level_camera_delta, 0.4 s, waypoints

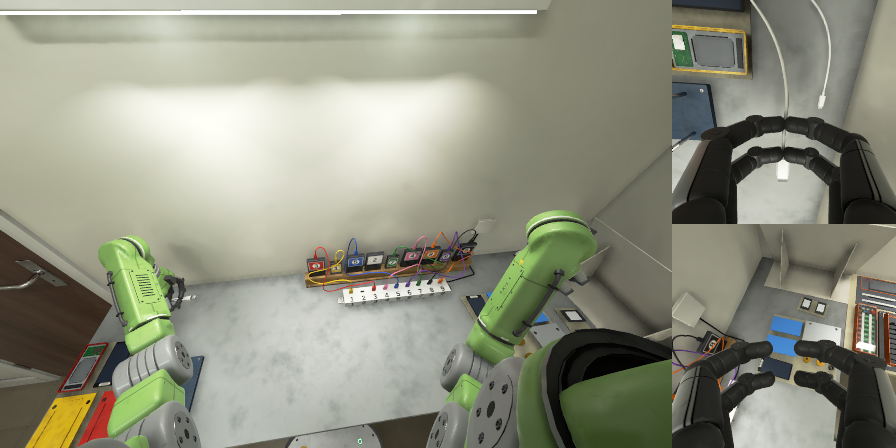R 533 479 326, 59 76 25, 40 -1 -92, 20, tips 18 -18 130, 18 18 130, -18 18 130, -18 -18 130. L -524 693 351, 0 100 1, -16 0 99, 0, tips 18 7 131, 18 -6 131, -18 -8 131, -18 7 131. Base. Camera 804, 0 69 72, 100 0 0

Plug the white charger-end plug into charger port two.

R500500500500500500501i500500500m500500500r500500500 L501500500500499500501t500487491i500519487m500518488r500481487 B491486500
